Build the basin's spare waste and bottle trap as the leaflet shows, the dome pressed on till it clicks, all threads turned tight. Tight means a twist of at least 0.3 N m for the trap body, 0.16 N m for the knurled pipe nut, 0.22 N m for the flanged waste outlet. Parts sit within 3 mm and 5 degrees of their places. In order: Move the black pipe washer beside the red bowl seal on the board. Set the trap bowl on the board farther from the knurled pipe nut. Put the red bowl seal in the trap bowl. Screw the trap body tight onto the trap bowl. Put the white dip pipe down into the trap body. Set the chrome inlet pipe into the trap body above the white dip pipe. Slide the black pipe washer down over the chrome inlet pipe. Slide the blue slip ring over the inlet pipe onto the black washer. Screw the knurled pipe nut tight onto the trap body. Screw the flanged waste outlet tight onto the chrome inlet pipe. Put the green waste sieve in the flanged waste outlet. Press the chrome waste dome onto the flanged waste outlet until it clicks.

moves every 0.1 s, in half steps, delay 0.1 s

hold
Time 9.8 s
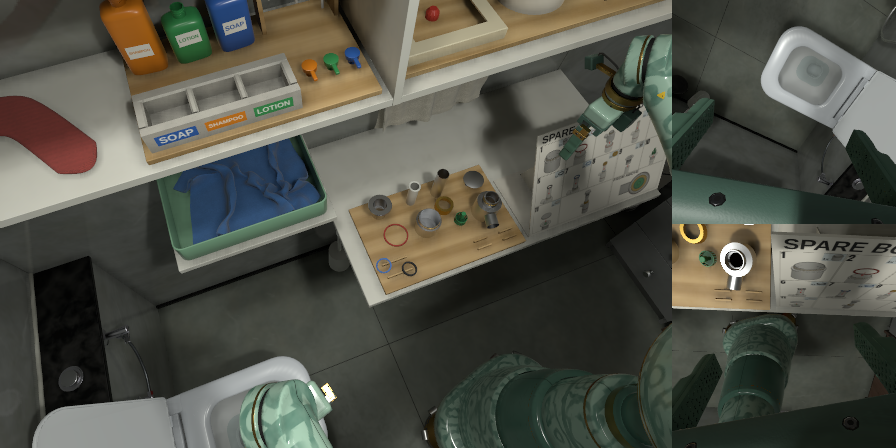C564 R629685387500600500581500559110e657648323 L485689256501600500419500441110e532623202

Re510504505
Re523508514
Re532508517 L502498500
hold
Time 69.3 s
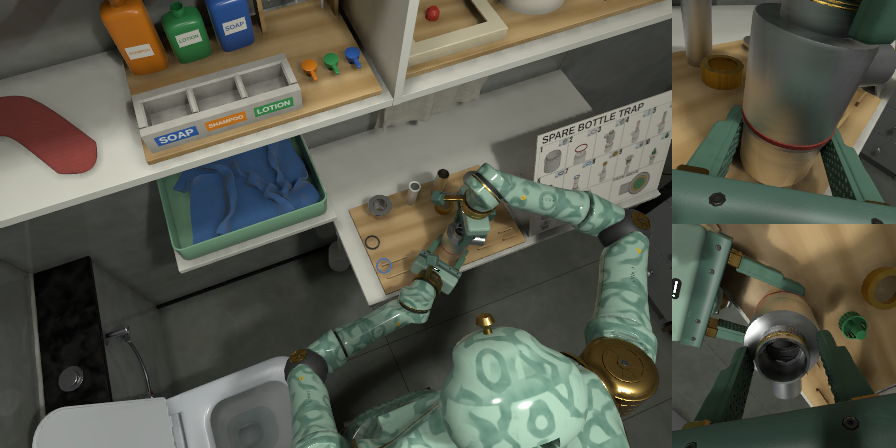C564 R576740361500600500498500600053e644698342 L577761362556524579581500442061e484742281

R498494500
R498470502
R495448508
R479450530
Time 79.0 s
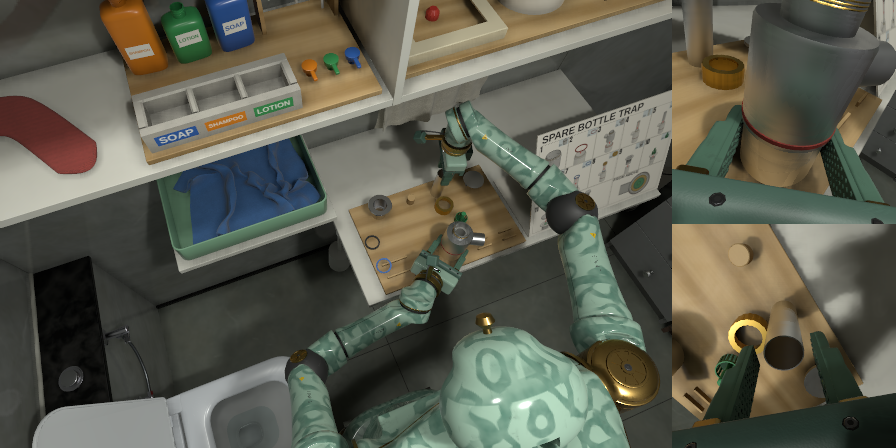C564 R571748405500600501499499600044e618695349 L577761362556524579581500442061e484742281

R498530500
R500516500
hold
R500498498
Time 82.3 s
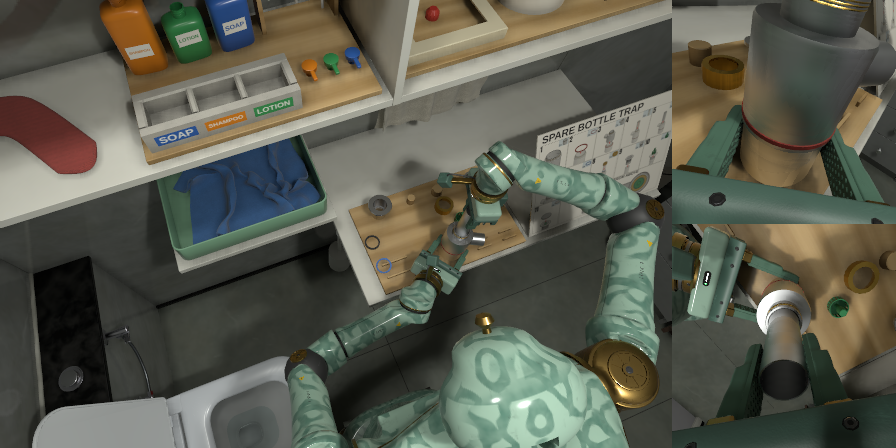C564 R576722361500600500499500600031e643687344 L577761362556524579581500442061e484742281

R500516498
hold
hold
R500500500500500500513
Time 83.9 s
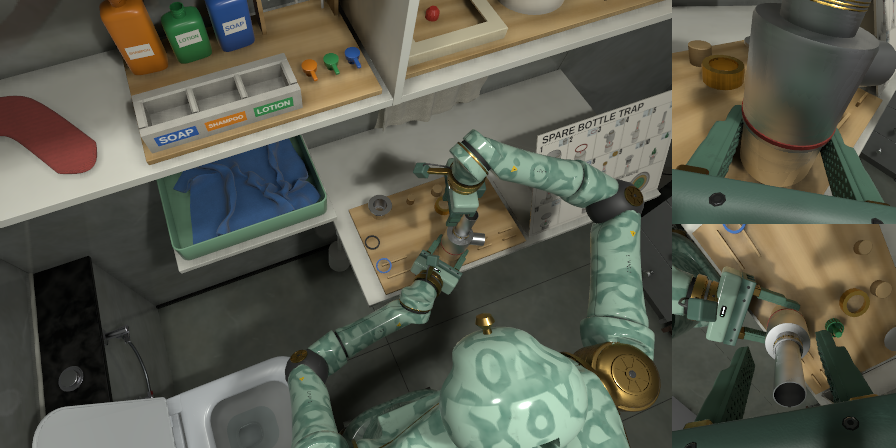C564 R559718363501600500500500600052e627681349 L577761362556524579581500442061e484742281

R427574507
R425574507
R425574507
R427574507
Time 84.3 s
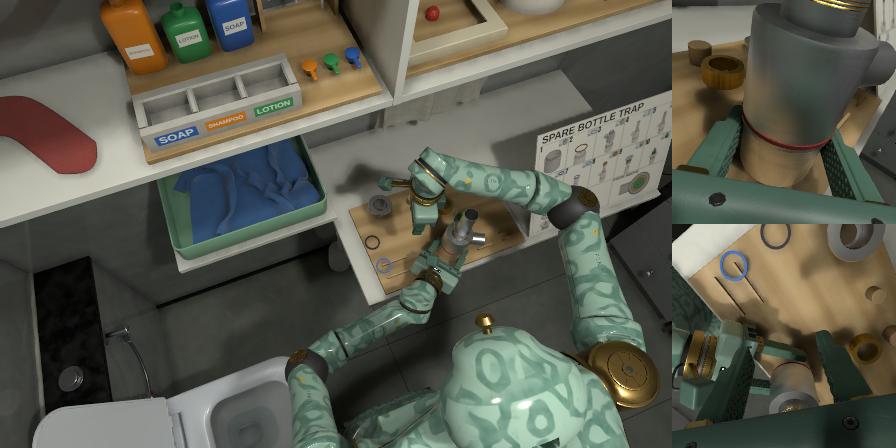C564 R543734365501600500500500600052e613691350 L577761362556524579581500442061e484742281

R427574507
R429576505
R435576506
R449572505e451532485
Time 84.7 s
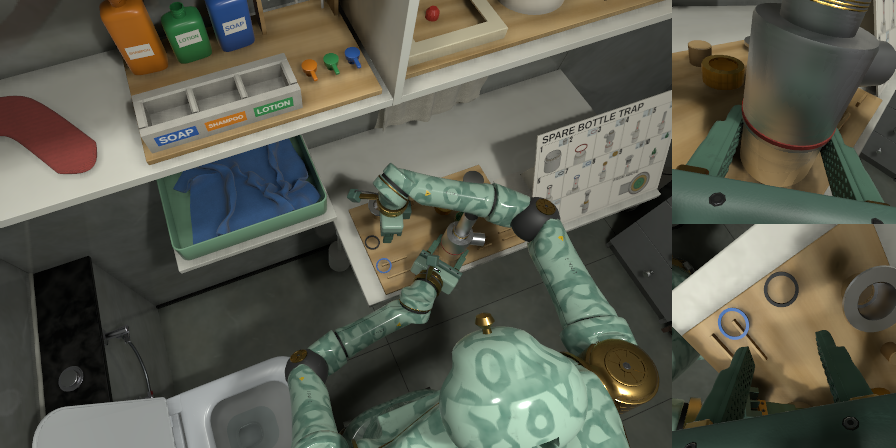C564 R529749366501600500500500600052e598699348 L577761362556524579581500442061e484742281

R468564503e471526487
R486546501
R496522500
hold
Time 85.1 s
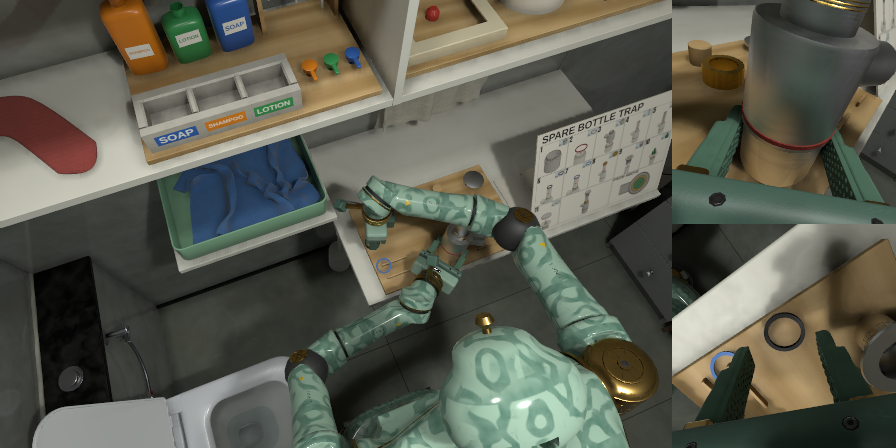C564 R524759367501600500500500600052e593703346 L577761362556524579581500442061e484742281

hold
hold
Re502490502
Re501472506
Re501460508
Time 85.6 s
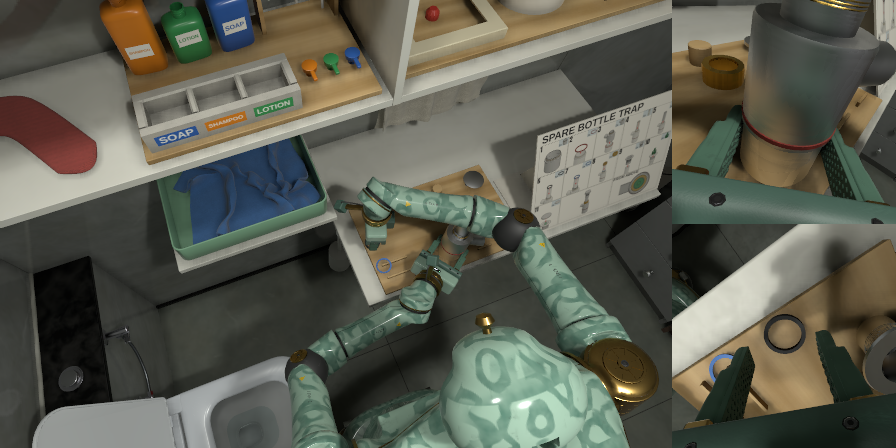C564 R524759367500600501500499600052e593701346 L577761362556524579581500442061e484742281

Re499456508
Re497454506
Re496460504
hold
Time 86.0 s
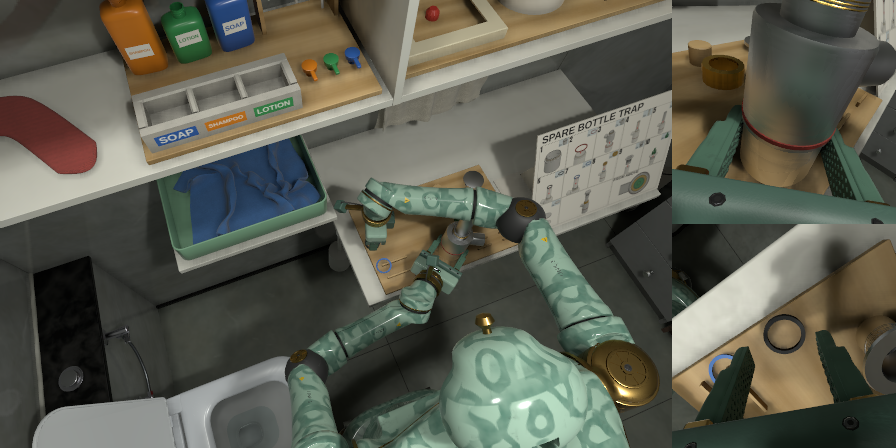C564 R524759367500600501500499600052e593692348 L577761362556524579581500442061e484742281

hold
hold
R502520498
R502540498500498502500
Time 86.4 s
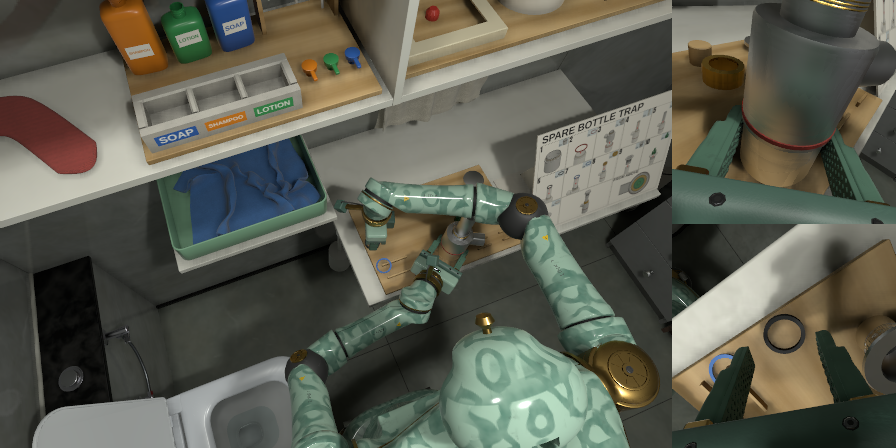C564 R524760367500600501500499600052e593692347 L577761362556524579581500442061e484742281

R502542498
R502532498500500500500
R500518498
hold
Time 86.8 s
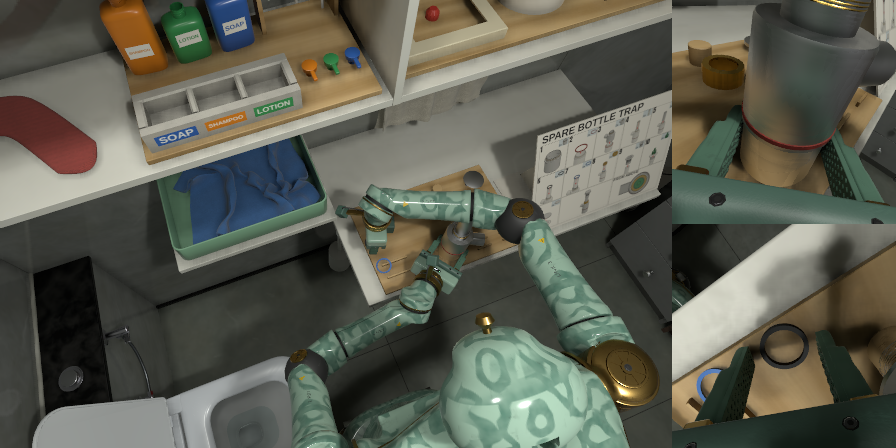C564 R525768367500600500500500600052e592696347 L577761362556524579581500442061e484742281

hold
R500498498500500500484
hold
hold
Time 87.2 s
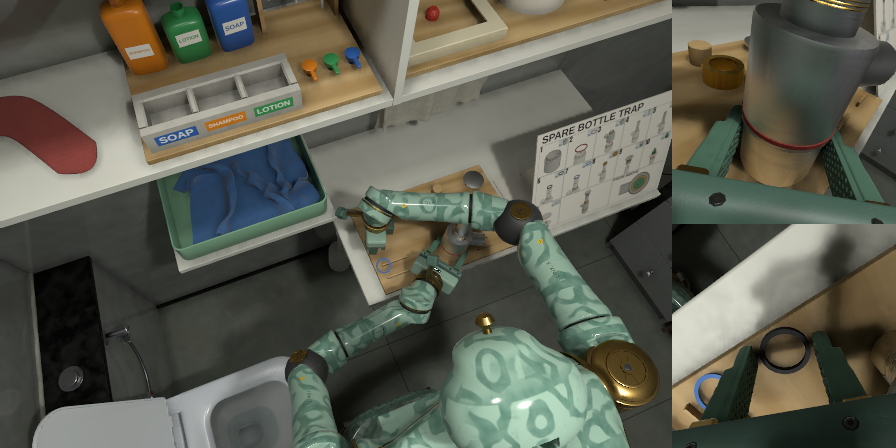C564 R525768367500600500500500600038e592696347 L577761362556524579581500442061e484742281

hold
R500494500500498500496
R502470500500492500500
R502442498500482500500
R508424497500474500500
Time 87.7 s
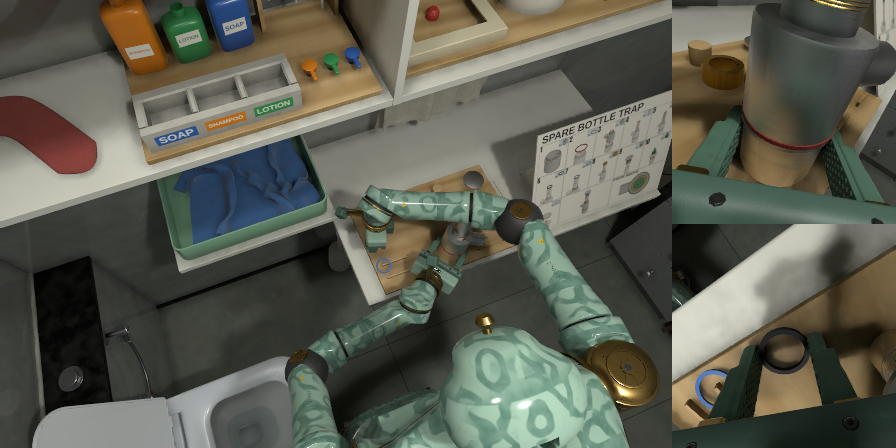C564 R525764367500600500496500600039e593693348 L577761362556524579581500442061e484742281

R515420495500468500500
R525420494498464500500
R533424491498464498500
R543428488500464498500
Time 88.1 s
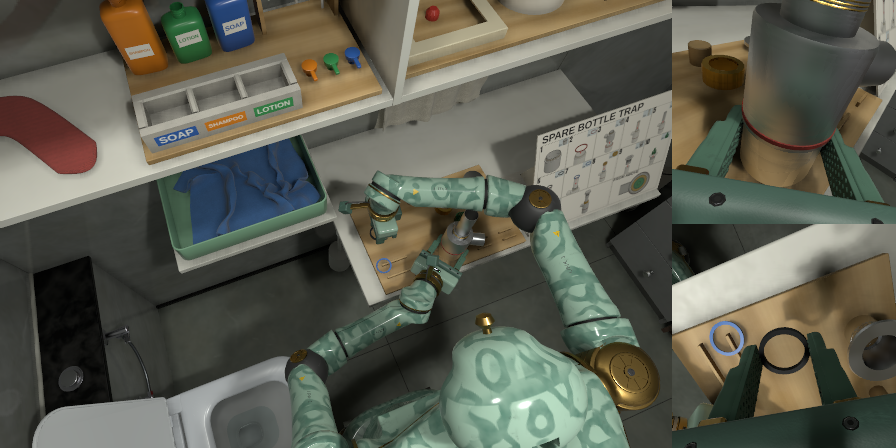C564 R528747366499600500471500596039e600681349 L577761362556524579581500442061e484742281

R552434487500464500500
R557438488498464500500
R560440486498464498500
R560440486498462498500
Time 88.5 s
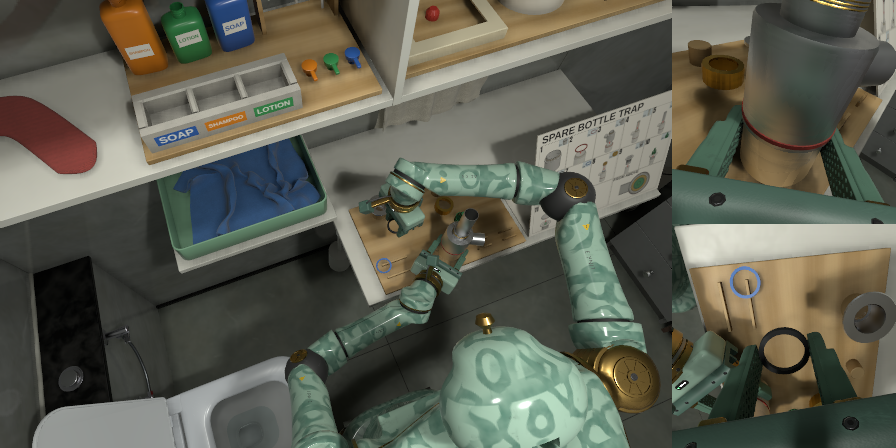C564 R539733364499600500447499585039e612672349 L577761362556524579581500442061e484742281

R560440486500462498500
R560442486500464498500
R562442484498464498500
R562442486498464500500
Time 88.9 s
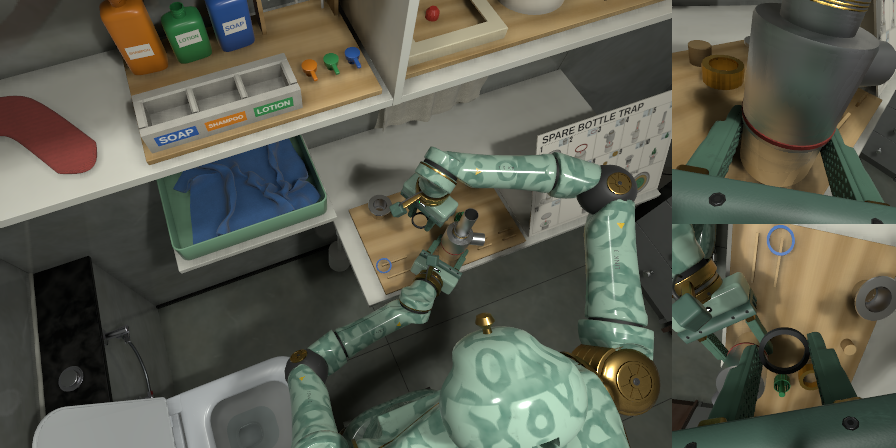C564 R552721361499600500426499567039e625664346 L577761362556524579581500442061e484742281

R563444488500464500500
R569458495500464498500
R574474501498464498500
R569494509498468498500
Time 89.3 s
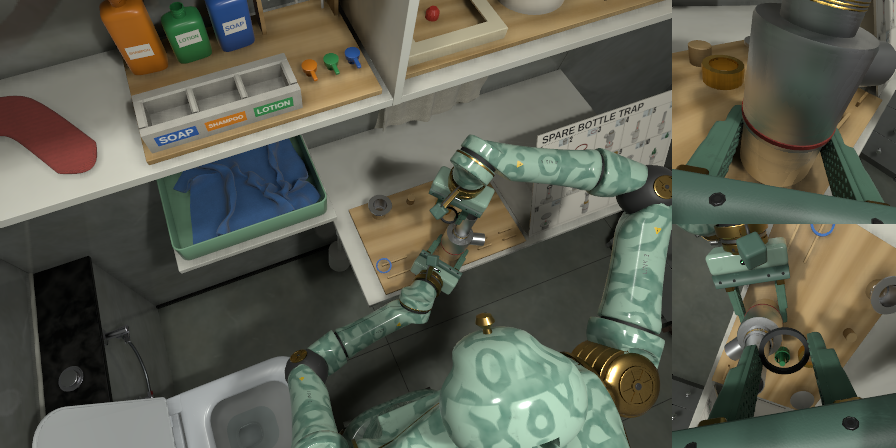C564 R566711359499600500411499545039e638659341 L577761362556524579581500442061e484742281

R557508512500474498500
R533508507500486500500
hold
hold
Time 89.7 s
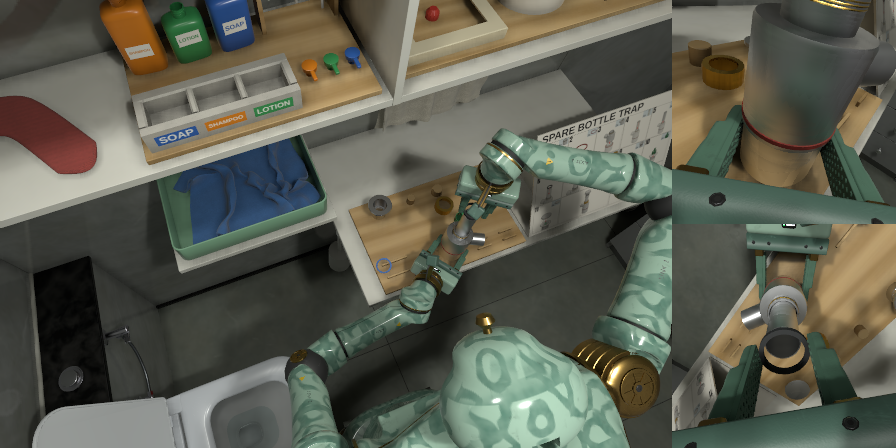C564 R576712361499600499405499531039e645661339 L577761362556524579581500442061e484742281

R498500500500500498500
hold
hold
R500506498502500500500
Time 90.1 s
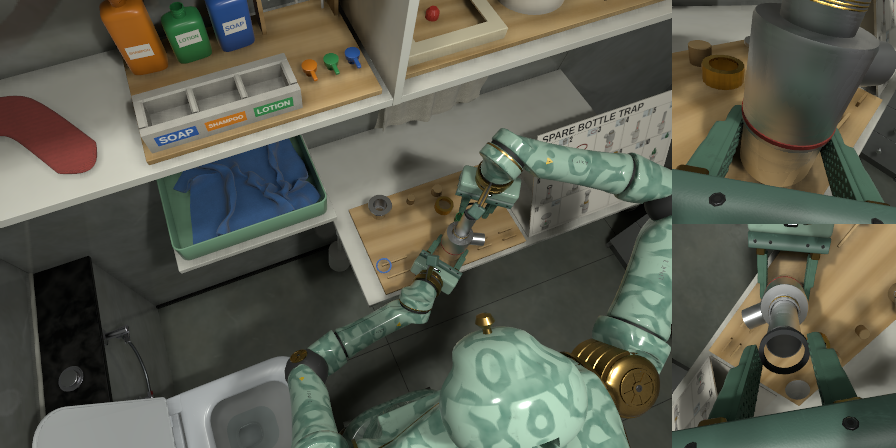C564 R576712361500600499405500531039e644660339 L577761362556524579581500442061e484742281

R500514498
R500518498502500502500
R498516498
hold
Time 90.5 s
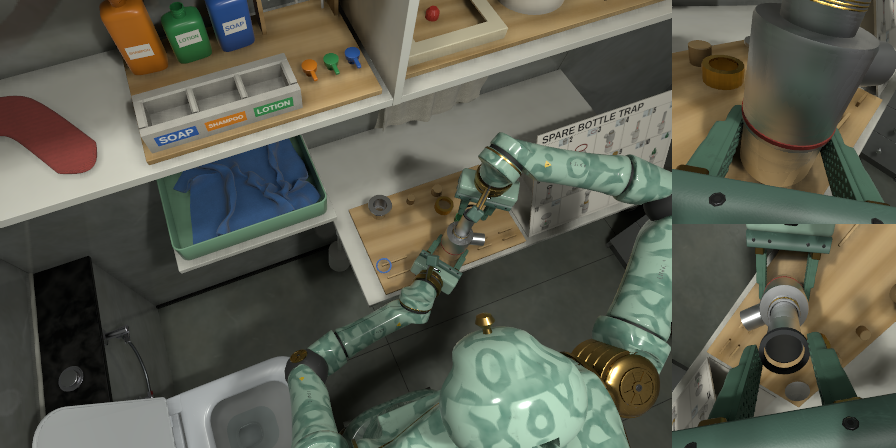C564 R576715361499600501405499531039e645662339 L577761362556524579581500442061e484742281

R500502498
hold
hold
R500516500
R500536500
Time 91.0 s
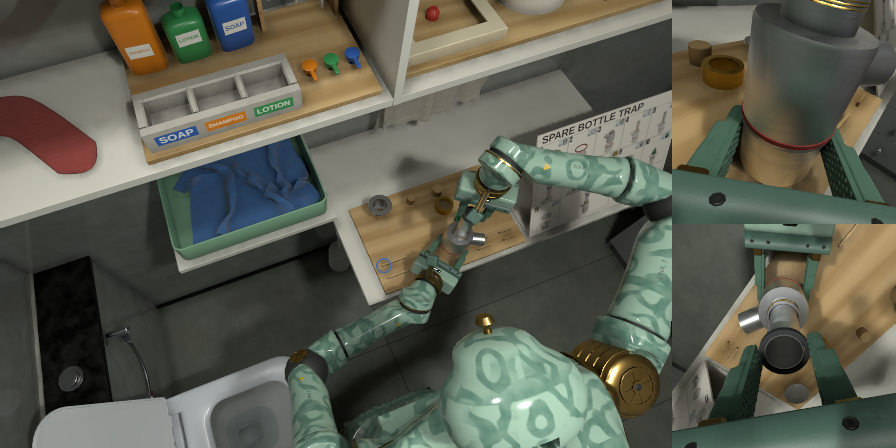C564 R576716361499600501405499531039e645663339 L577761362556524579581500442061e484742281

R500548498
R500552498e504520504
R500552498e502518504
R500548498
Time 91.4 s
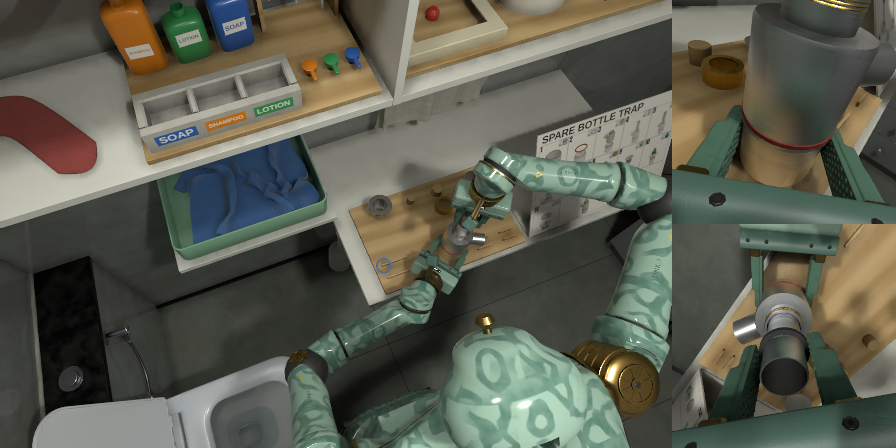C564 R576727361499600501405499531039e645668341 L577761362556524579581500442061e484742281

R500538498
R500526498
R500514498
hold
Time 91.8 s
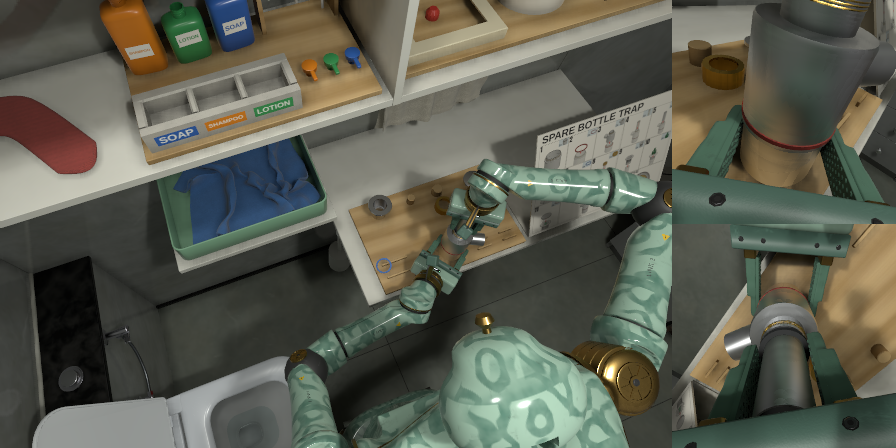C564 R576734360499600501405499531039e645671341 L577761362556524579581500442061e484742281

hold
hold
R500498498500500500513
hold
hold
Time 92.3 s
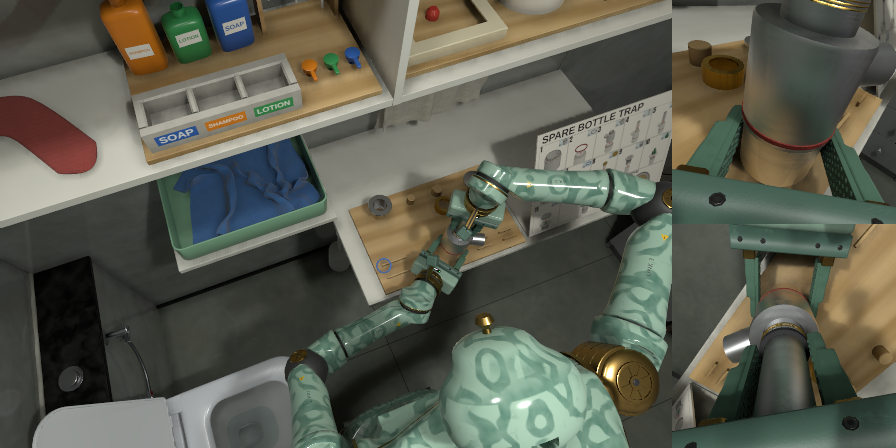C564 R576735360499600501405499531052e645671341 L577761362556524579581500442061e484742281

R500500500
R500482500
R500450500
R500418498500498500500
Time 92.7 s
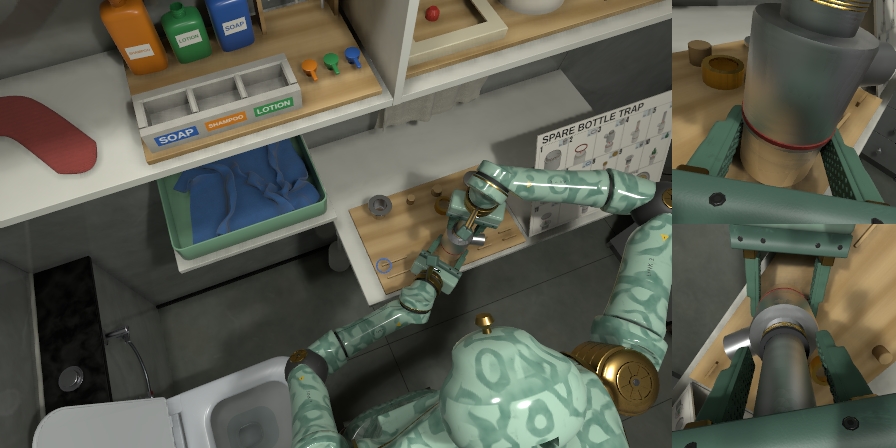C564 R576732361499600501405499531052e645669341 L577761362556525579581500442061e484742281

R498400498
R480402494
R455418488500498498500
R434460481
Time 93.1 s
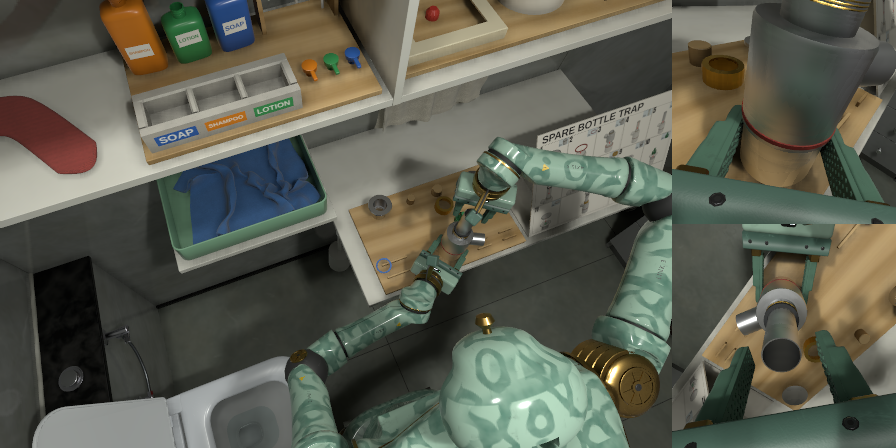C564 R573712360499600501405499530052e641659340 L577761362556524579581500442061e484742281

R418514480
R416556480498498500497
R420574480
R424580478500498502500
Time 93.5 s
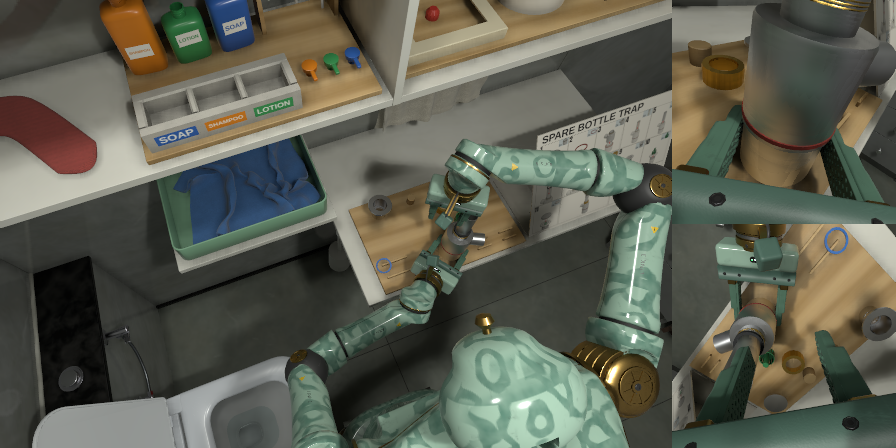C564 R556716356501600500404501528049e625662346 L577761362556524579582500442061e484742281

R426582481
R426582481500498502500
R428586481
R439590484502498502500
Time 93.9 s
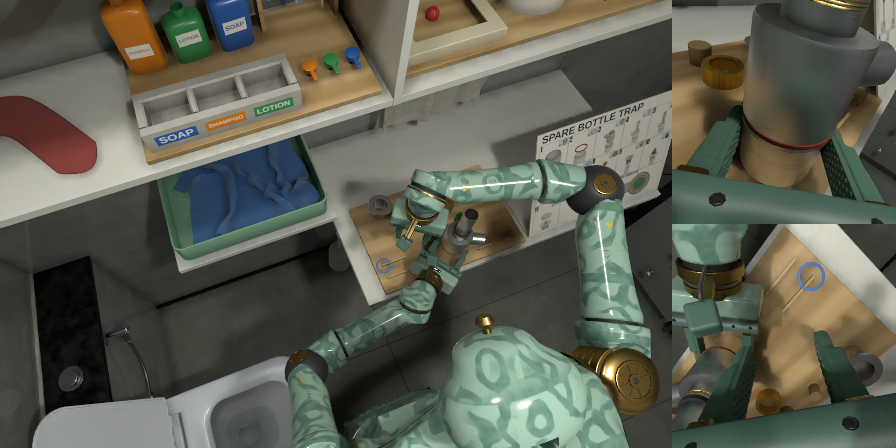C564 R540734352500600499404501527049e610672349 L577761362556524579581500442061e484742281

R455596488502498502500
R473592491e466550501
R488580497500498502500
R498556500
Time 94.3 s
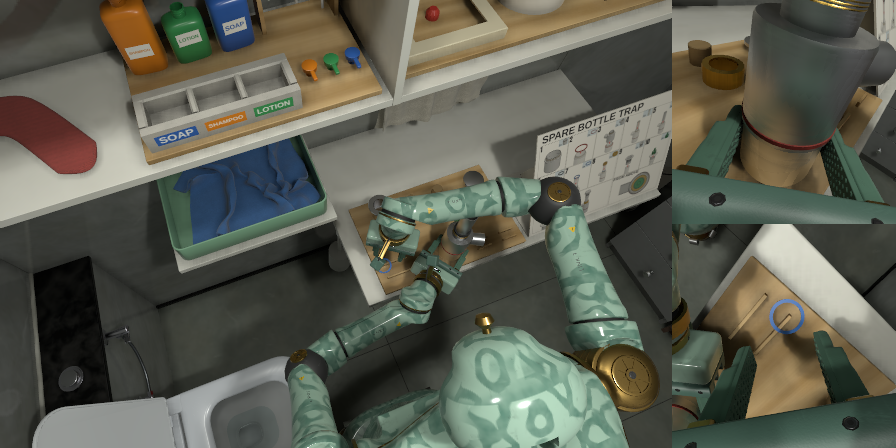C564 R531753350500600500403500526049e602682350 L577761362556524579581500442061e484742281

R500526498
hold
hold
hold
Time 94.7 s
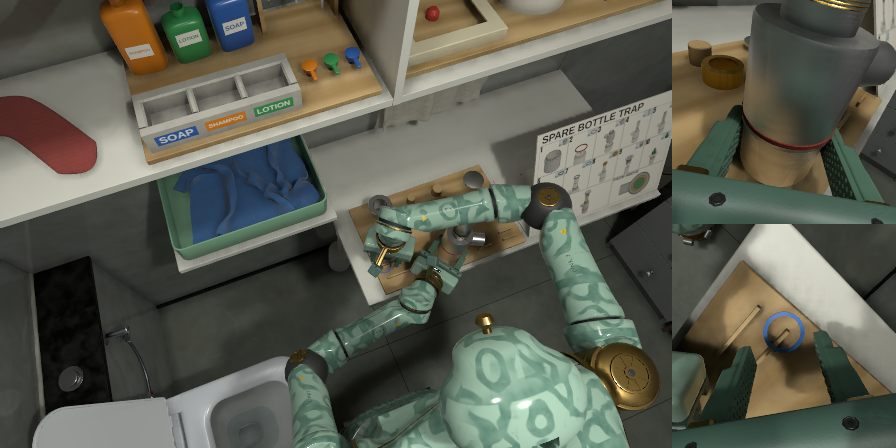C564 R531758350500600500403500525049e601685350 L577761362556524579581500442061e484742281

R500524500
R500546498
R500550498
R502536500502500500500
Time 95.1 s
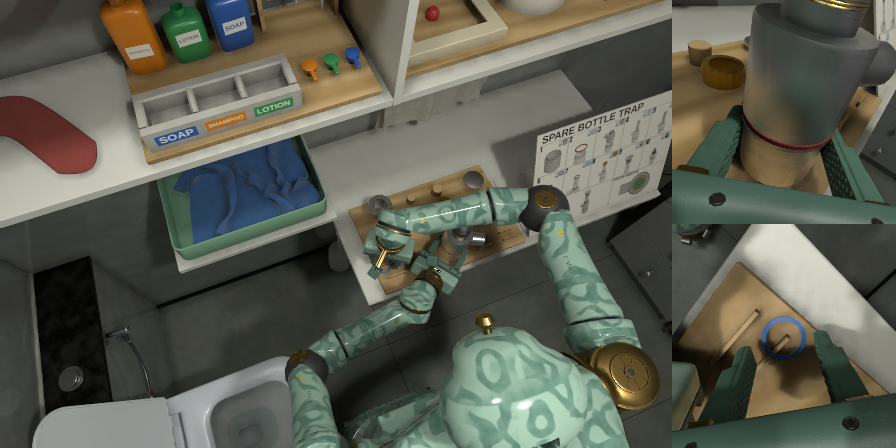C564 R531764350500600499403500525049e600689349 L577761362556524579581500442061e484742281

R502520498
R500506498
hold
R500500500500500500485
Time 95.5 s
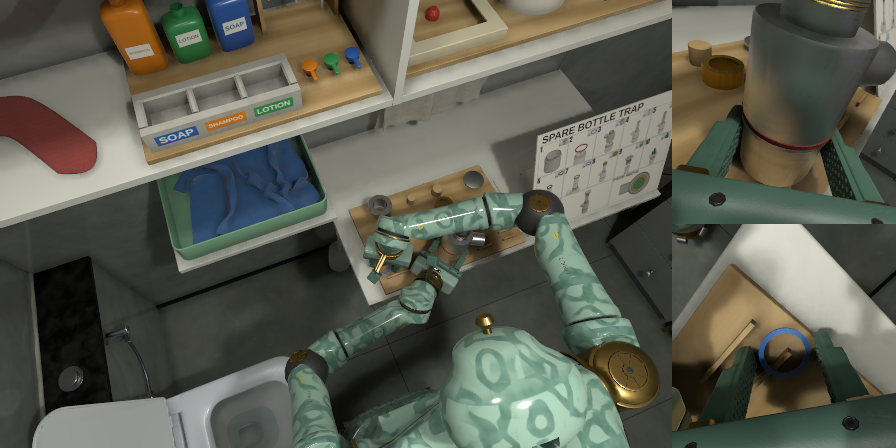C564 R531768350500600500403500525049e600691349 L577761362556524579581500442061e484742281

hold
hold
hold
R500494500500500500494
R499470506500498500500
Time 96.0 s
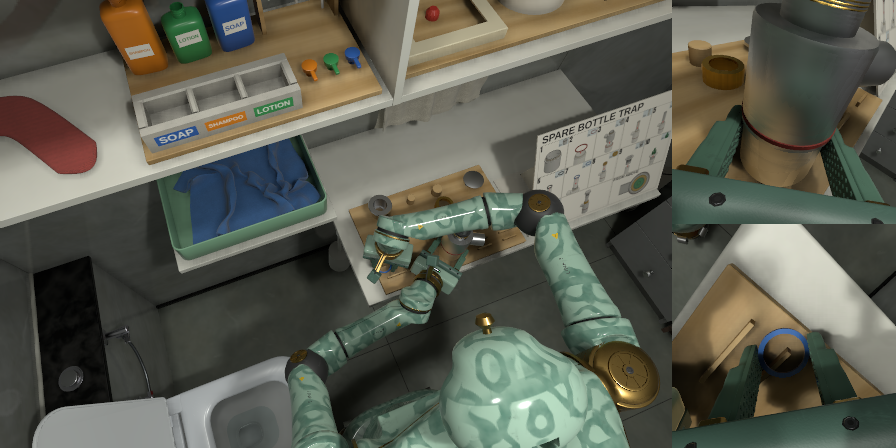C564 R531768350500600500403500525038e600691349 L577761362556524579581500442061e484742281

R499452514500494500500
R498472536500490500500
R497508554500488500500
R496530544500490500500
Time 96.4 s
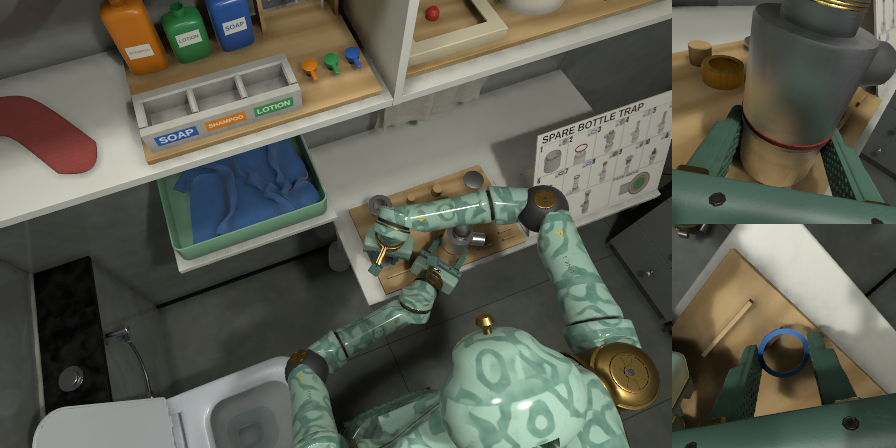C564 R531763356500600500402500520038e600688349 L577761362556524579582500442061e484742281

R496534522502492500500
R499522506502494500500
hold
hold
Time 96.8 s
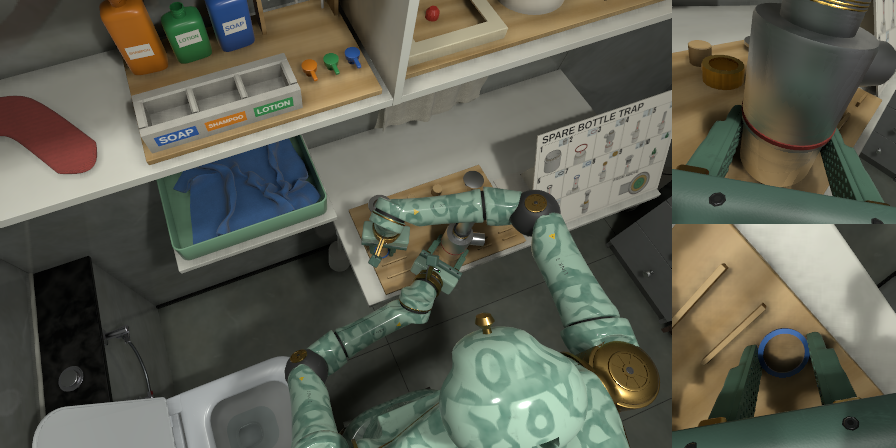C564 R531768360500600500401500515038e598690349 L577761362556524579581500442061e484742281

hold
hold
R500498498500500500514
hold
hold
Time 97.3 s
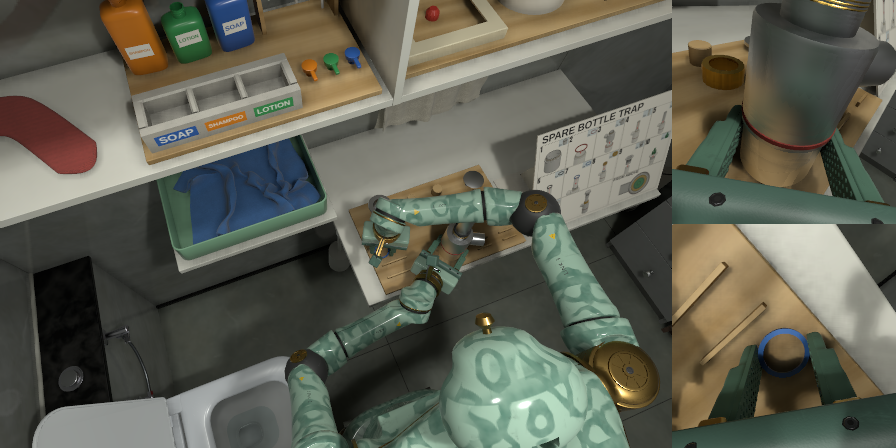C564 R531768360500600500401500515051e599690349 L577761362556524579581500442061e484742281

hold
R500496500
R500482500500494500500
R500468498500488500500
R500462498500480500500
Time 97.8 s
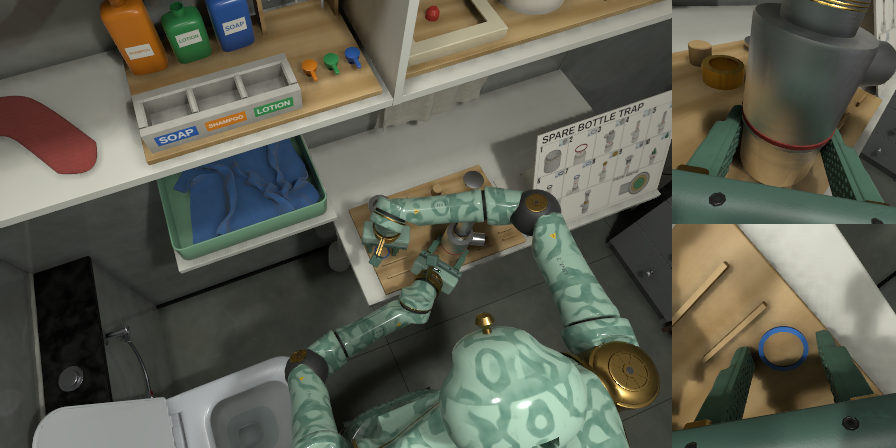C564 R531766360500600500401500512052e599688349 L577761362556524579581500442061e484742281

R500466498500476500500
R500474500500472500500
R500486500500474500500
R500494500500484500500
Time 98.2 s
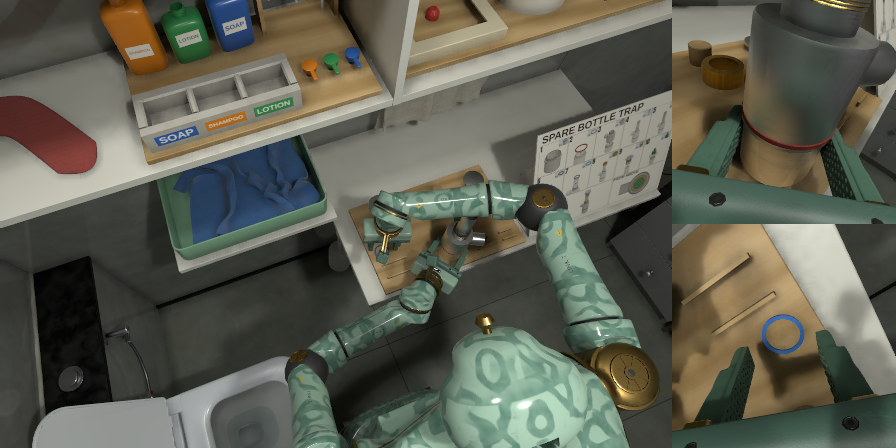C564 R531760360500600500400500494052e599684349 L577761362556524579581500442061e484742281

hold
R500498498
hold
R500502498
R500520498
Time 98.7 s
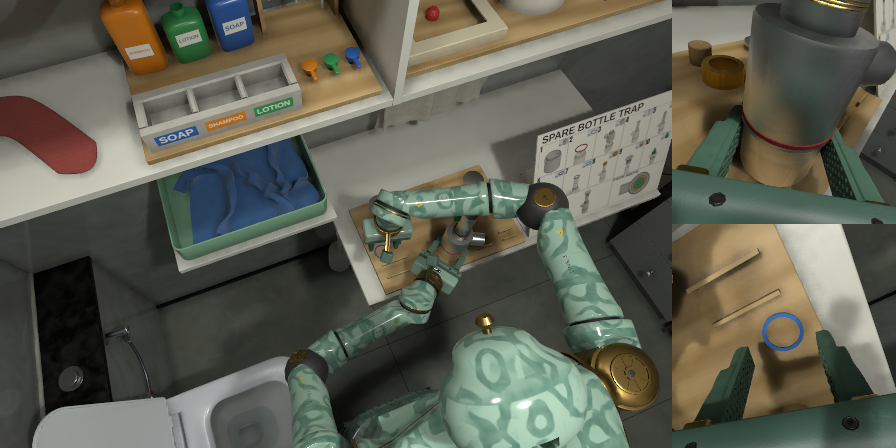C564 R531759360499600500401499489052e599684349 L577761362556524579581500442061e484742281

R502538500500500498500
R502542500
R502534498
R502518500
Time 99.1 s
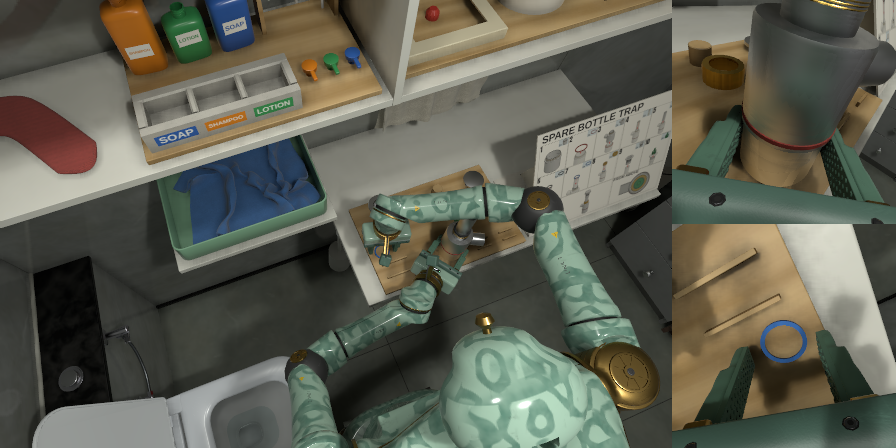C564 R531767360501600500401500489052e598689349 L577761362556524579581500442061e484742281

R500506498
hold
R500500498500500500484
hold
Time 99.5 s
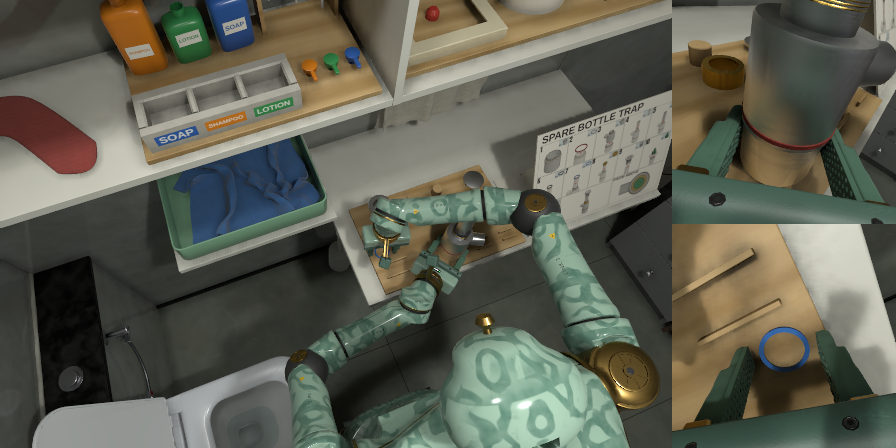C564 R531768360500600500401500489047e598690349 L577761362556524579581500442061e484742281

hold
hold
R502494500500500500496
R510470499
R518440500
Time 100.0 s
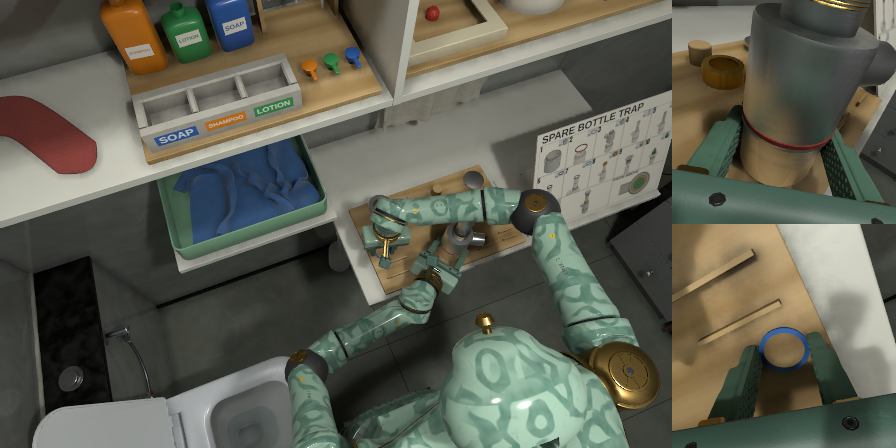C564 R531767360500600500401500489039e599688349 L577761362556524579581500442061e484742281

R530416499
R540404500
R544400498
R546398499
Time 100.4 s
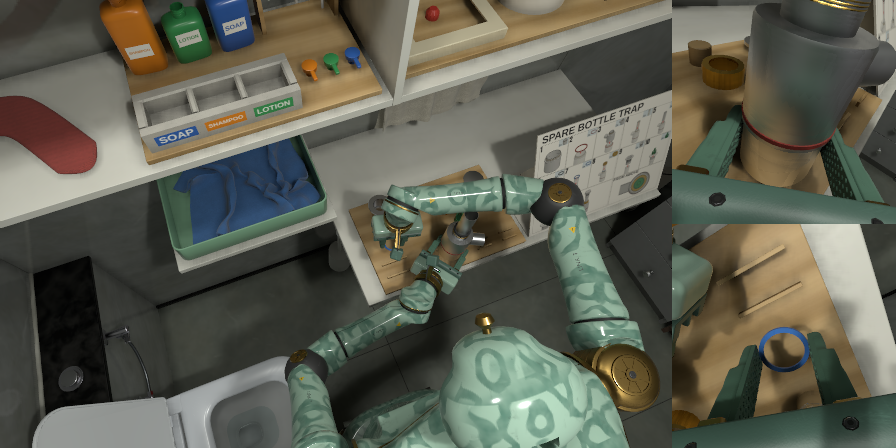C564 R538749360500600500401500489039e609676350 L577761362556524579581500442061e484742281

R546398501
R544398500
R544398498
R546400499
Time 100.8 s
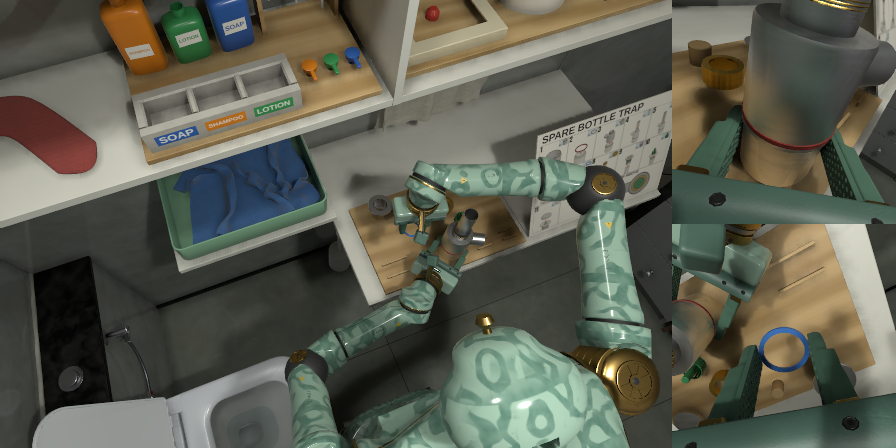C564 R548728361500600500401500489039e620664347 L577761362556524579581500442061e484742281

R552404499
R562414500
R578450500
R588488501
